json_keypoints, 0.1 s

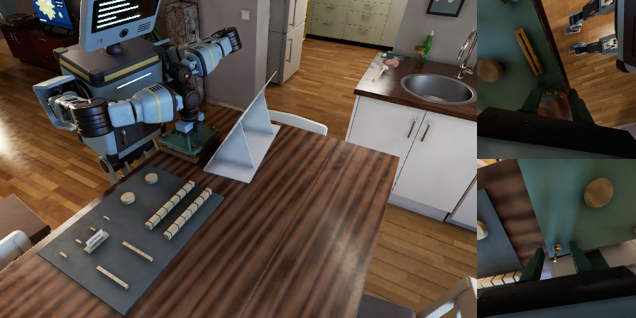R 429 -29 78, -1 0 -100, -8 100 0, 47. L 269 102 77, -1 0 -100, -88 48 1, 46. Base. Camera 1129 -713 780, -45 64 -63, 82 57 0
{"right": {"points": [430.4, -28.9, 198.3, 431.7, -62.0, 78.3, 426.7, 4.6, 78.4]}, "left": {"points": [269.7, 102.4, 197.3, 239.4, 118.0, 77.6, 297.9, 86.4, 77.1]}, "base": [0.0, 0.0, 0.000]}

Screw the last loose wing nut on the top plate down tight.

{"right": {"points": [430.4, -29.0, 198.2, 430.3, -42.7, 78.2, 428.2, -15.0, 78.3]}, "left": {"points": [269.8, 102.4, 197.2, 246.9, 114.0, 77.4, 290.5, 90.5, 77.1]}, "base": [0.1, 0.0, 0.000]}
